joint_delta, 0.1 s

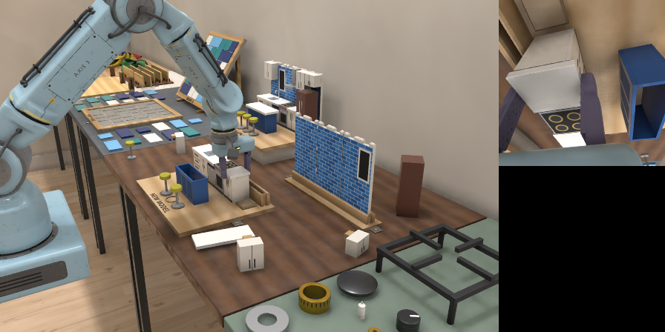R joints 12 41 20 106 -34 43 -79, 562 20 89, 0 -1 -100, -100 0 0, 57. Torso joints 583. Base. Camera 88 -997 568, 44 82 -38, 88 -48 -2

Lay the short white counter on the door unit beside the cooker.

R499501499500500499501494 B500500500
